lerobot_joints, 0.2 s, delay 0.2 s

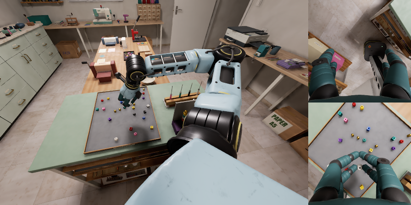R joints -23 98 26 133 -100 71 -40, 433 -307 139, 39 0 -92, -2 -100 -1, 0, tips 19 -7 131, 19 6 131, -19 14 131, -19 -13 131. L joints 124 71 -97 109 -71 110 -49, 402 319 269, 0 0 -100, 0 -100 0, 112, tips 19 66 131, 19 -66 131, -19 -66 131, -19 66 131. Torso joints 649. Base. Head -54 46. Camera 99 -66 530, 40 -57 -72, -81 -58 0
{"right_j1.pos": -23.0, "right_j2.pos": 97.9, "right_j3.pos": 26.2, "right_j4.pos": 132.6, "right_j5.pos": -99.6, "right_j6.pos": 71.4, "right_j7.pos": -40.1, "right_grip.pos": 0, "right_thumb_x.pos": 18.6, "right_thumb_y.pos": -7.3, "right_thumb_z.pos": 130.6, "right_index_x.pos": 18.6, "right_index_y.pos": 5.5, "right_index_z.pos": 130.7, "right_middle_x.pos": -18.6, "right_middle_y.pos": 13.5, "right_middle_z.pos": 131.0, "right_ring_x.pos": -18.6, "right_ring_y.pos": -13.3, "right_ring_z.pos": 131.1, "left_j1.pos": 124.0, "left_j2.pos": 70.7, "left_j3.pos": -97.3, "left_j4.pos": 109.1, "left_j5.pos": -70.6, "left_j6.pos": 109.5, "left_j7.pos": -48.9, "left_grip.pos": 100, "left_thumb_x.pos": 18.6, "left_thumb_y.pos": 66.1, "left_thumb_z.pos": 131.0, "left_index_x.pos": 18.6, "left_index_y.pos": -66.0, "left_index_z.pos": 131.1, "left_middle_x.pos": -18.6, "left_middle_y.pos": -66.1, "left_middle_z.pos": 131.1, "left_ring_x.pos": -18.6, "left_ring_y.pos": 66.1, "left_ring_z.pos": 131.0, "t1.pos": 649.0, "forward.pos": 0.0, "left.pos": 0.0, "turn_left.pos": 0.0, "pan.pos": -54.4, "tilt.pos": 45.9}

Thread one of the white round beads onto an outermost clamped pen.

{"right_j1.pos": -23.3, "right_j2.pos": 65.4, "right_j3.pos": 48.4, "right_j4.pos": 137.4, "right_j5.pos": -107.9, "right_j6.pos": 107.4, "right_j7.pos": -44.1, "right_grip.pos": 0, "right_thumb_x.pos": 18.6, "right_thumb_y.pos": -4.5, "right_thumb_z.pos": 129.6, "right_index_x.pos": 18.6, "right_index_y.pos": 1.6, "right_index_z.pos": 128.7, "right_middle_x.pos": -18.6, "right_middle_y.pos": 8.0, "right_middle_z.pos": 129.7, "right_ring_x.pos": -18.6, "right_ring_y.pos": -8.0, "right_ring_z.pos": 129.6, "left_j1.pos": 124.0, "left_j2.pos": 70.6, "left_j3.pos": -97.3, "left_j4.pos": 109.1, "left_j5.pos": -70.7, "left_j6.pos": 109.5, "left_j7.pos": -48.8, "left_grip.pos": 100, "left_thumb_x.pos": 18.6, "left_thumb_y.pos": 66.1, "left_thumb_z.pos": 131.0, "left_index_x.pos": 18.6, "left_index_y.pos": -66.0, "left_index_z.pos": 131.1, "left_middle_x.pos": -18.6, "left_middle_y.pos": -66.1, "left_middle_z.pos": 131.1, "left_ring_x.pos": -18.6, "left_ring_y.pos": 66.1, "left_ring_z.pos": 131.0, "t1.pos": 648.9, "forward.pos": 0.0, "left.pos": 0.0, "turn_left.pos": 0.0, "pan.pos": -54.4, "tilt.pos": 45.9}
